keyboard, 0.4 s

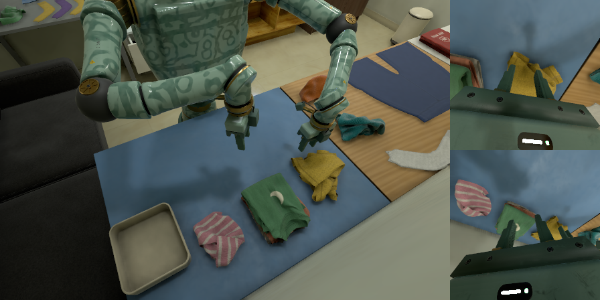R 64 513 384, 17 98 -6, 31 0 95, 40. L 312 651 463, 0 100 0, 90 0 44, 40. Base. Camera 746, 2 83 56, 100 -2 0

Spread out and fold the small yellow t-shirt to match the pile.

L> d1 f19 w3 e10 j4 x11
